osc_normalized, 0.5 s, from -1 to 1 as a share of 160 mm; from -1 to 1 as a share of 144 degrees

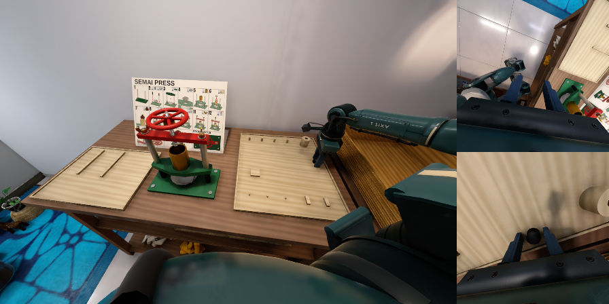R 363 -547 20, 0 0 -100, 76 -65 0, 41. L 325 271 301, 0 0 -100, 91 -41 0, 42. Base. Head -24 42. Camera 105 -33 466, 68 -30 -67, -41 -91 0

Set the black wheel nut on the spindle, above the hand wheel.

[0.001, 0.001, 0.049, -0.004, -0.001, 0.000, 0.98, 0.000, 0.000, 0.000, 0.000, 0.000, 0.000, 0.24, 0.000, 0.000, 0.000, 0.000, 0.000]
